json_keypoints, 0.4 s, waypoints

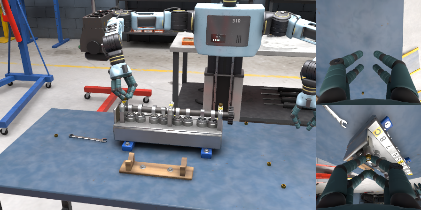R 521 -382 988, 27 30 -91, -75 66 0, 7, tips 19 -11 129, 19 12 131, -19 5 128, -19 -4 129. L 474 314 901, 1 0 -100, 23 97 0, 22, tips 19 19 131, 19 -19 131, -19 -19 131, -19 18 131. Base. Camera 1728 -16 1516, -89 -18 -41, -19 98 -1
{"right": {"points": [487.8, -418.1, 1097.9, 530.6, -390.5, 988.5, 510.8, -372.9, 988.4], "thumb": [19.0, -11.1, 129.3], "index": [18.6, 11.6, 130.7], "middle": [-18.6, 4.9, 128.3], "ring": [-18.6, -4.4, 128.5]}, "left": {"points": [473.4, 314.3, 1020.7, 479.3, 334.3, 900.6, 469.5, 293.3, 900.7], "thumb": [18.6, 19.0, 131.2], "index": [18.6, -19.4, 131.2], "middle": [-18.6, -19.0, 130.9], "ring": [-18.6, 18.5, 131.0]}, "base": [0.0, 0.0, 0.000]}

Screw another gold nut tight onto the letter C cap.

{"right": {"points": [481.5, -410.5, 1095.1, 528.2, -392.4, 985.6, 517.3, -375.6, 985.5], "thumb": [19.0, 14.7, 113.4], "index": [18.6, -29.4, 96.7], "middle": [-18.6, -30.1, 99.2], "ring": [-18.6, 30.6, 98.5]}, "left": {"points": [473.5, 314.6, 1020.6, 479.4, 334.4, 900.5, 469.6, 293.5, 900.6], "index": [18.6, -19.1, 131.5], "middle": [-18.6, -19.1, 130.8], "ring": [-18.6, 18.8, 131.1]}, "base": [0.0, -0.1, 0.000]}
